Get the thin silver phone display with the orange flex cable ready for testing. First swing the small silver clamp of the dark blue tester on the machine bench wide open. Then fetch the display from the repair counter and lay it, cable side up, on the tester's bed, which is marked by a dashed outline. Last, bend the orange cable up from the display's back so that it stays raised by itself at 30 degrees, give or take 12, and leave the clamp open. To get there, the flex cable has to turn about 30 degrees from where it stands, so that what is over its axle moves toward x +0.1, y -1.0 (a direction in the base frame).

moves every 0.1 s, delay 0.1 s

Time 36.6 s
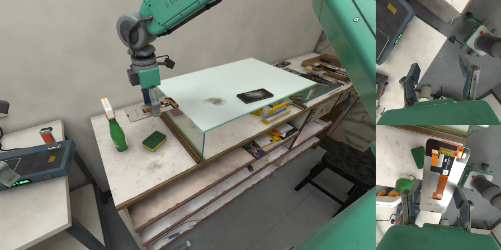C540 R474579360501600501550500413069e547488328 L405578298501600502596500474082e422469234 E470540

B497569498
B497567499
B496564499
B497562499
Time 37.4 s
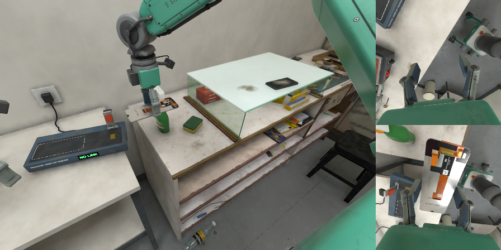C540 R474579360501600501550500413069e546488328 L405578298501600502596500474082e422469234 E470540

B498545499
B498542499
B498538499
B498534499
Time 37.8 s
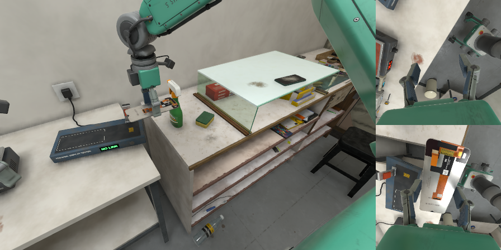C540 R474579360501600501550500413069e544488326 L405578298501600502596500474082e420469233 E470540

B498530499
B499526500
B499522500
B499517500
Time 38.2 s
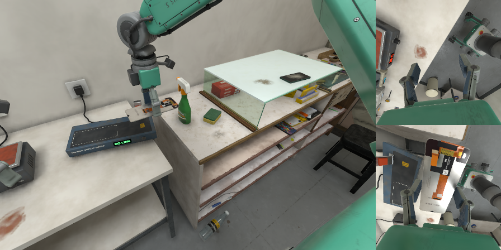C540 R474579360501600501550500413069e545488327 L405578298501600502596500474082e421469234 E470540

B499513500
B500508500
B500504499
B505503499
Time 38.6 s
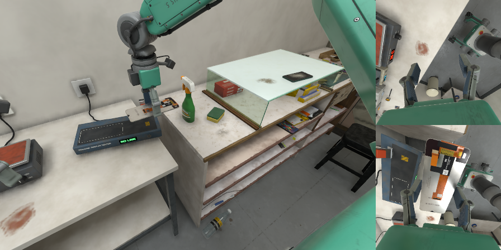C540 R475579360501600501550500413069e545488327 L406578298501600502596500474082e420469233 E470540

B516508497
B530514495
B543520493
B551524491
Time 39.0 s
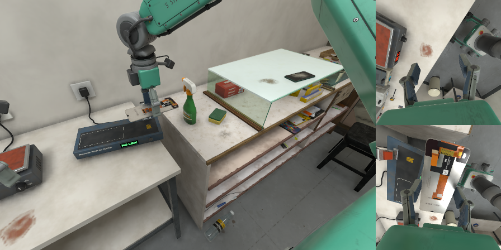C540 R473579360500600501550501413069e543488325 L404577298500600502597501474082e419469231 E470540

B555526490
B553525491
B547521492
B536516494
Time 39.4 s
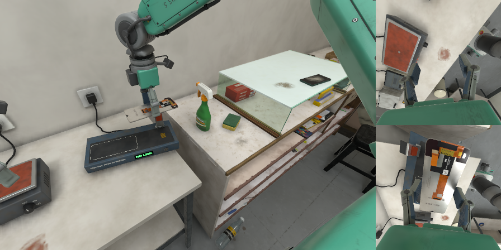C541 R474579360501600501550500413069e546488324 L405578297501600502597499474082e421469230 E470540

B523509496
hold
hold
hold
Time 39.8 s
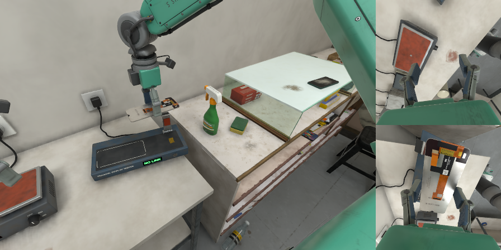C540 R475579360501600501550500413069e546488326 L406578298501600502596499474082e421469232 E470540

hold
hold
hold
hold
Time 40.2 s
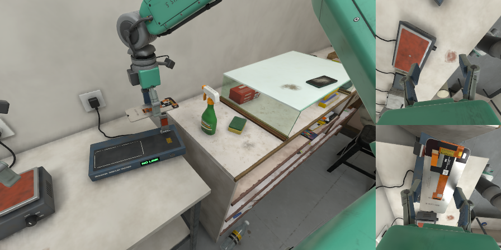C541 R474579360500600501550500413069e543488326 L405578298501600502597500474082e419469232 E470540

hold
hold
hold
R495502497500501500500 L501500501501502500463
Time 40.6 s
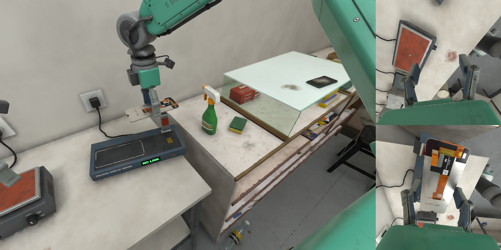C540 R474579360501600501550500413069e544488326 L405578298501600502596500474082e419469232 E470540

R489506494500502500500 L501501504501505499500
R478512489500503500500 L501503508502509498500
R469517486500504500500 L500505511504512497500
R461523482500505500500 L500507514505515496500
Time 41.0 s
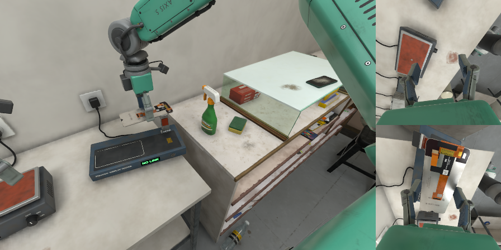C540 R468583357501600500547500412069e539490326 L405579300503600504594499465073e416470233 E470540

R457525480500506501500e463529501 L501507516505517495500
R456527480500506501500 L501507517505518495500
R459528482500506501500 L502508517505518496500
R468530488500504501500 L502508517506518496500
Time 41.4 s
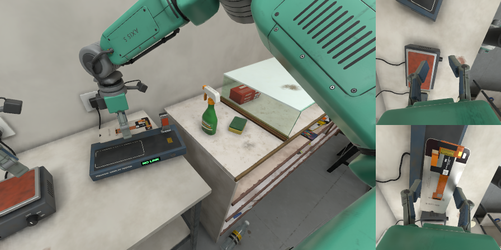C540 R448596349501600500538499408069e520503324 L406583308512599509580496440045e404477236 E470540

R479531494500503501500 L503507517506518496500
R489534501 L503507517505518495500
R495534505 L504507517505518495500
R498527505 L503507518506518496500
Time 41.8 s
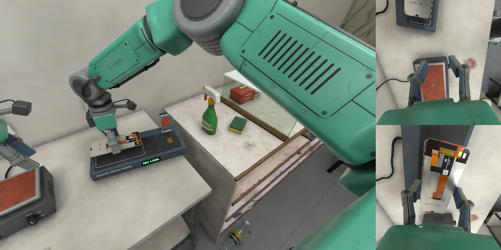C540 R442609349501600499536499407069e514513324 L407587315520597512564496424045e397484238 E470540

R499517503 L503507517506517496500
R501507502 L503506515505516496500
L503506513504514496500
L503504510503510498500
